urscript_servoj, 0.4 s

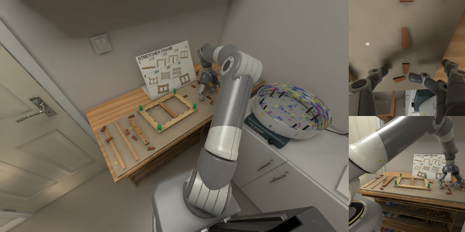R joints 44 50 30 70 -65 93 38, 600 -349 48, -23 -16 -96, 27 -96 9, 50, tips 0 -61 177, 30 96 176, 0 13 156, -30 95 176. Torso joints 707. Camera 11 130 691, 59 -22 -78, -35 -94 0
servoj([0.7632, 0.8667, 0.5212, 1.2219, -1.1270, 1.6261, 0.6591])
rq_move(171)
set_thumb([0.000, -0.061, 0.177])
set_index([0.030, 0.096, 0.176])
set_middle([0.000, 0.013, 0.156])
set_ring([-0.030, 0.095, 0.176])
set_torso([0.707])

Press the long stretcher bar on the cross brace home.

servoj([0.7615, 0.8737, 0.5189, 1.2241, -1.1285, 1.6140, 0.6703])
rq_move(167)
set_thumb([0.000, -0.062, 0.177])
set_index([0.030, 0.095, 0.176])
set_middle([0.000, 0.015, 0.157])
set_ring([-0.030, 0.095, 0.177])
